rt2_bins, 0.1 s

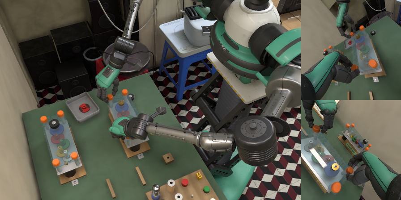R 490 -166 142, 0 0 -100, 94 35 0, 25, tips 13 30 124, 23 72 126, 6 67 126, -10 40 66, -21 39 59. L 503 45 141, 2 0 -100, -32 95 -1, 11, tips 33 -36 122, 17 -70 127, 5 -54 122, -10 -43 56, -22 -42 51. Base. Camera 664 627 1085, -26 -58 -77, -91 41 0

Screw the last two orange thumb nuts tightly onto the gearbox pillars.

0 128 128 128 128 128 119 251 129 137 123 127 123 126 128 123 126 128 128 127 128 128 127 128 128 128 128 128 128 254 128 128 128 128 128 128 128 128 128 128 128 128 128 128 128 128 128 128
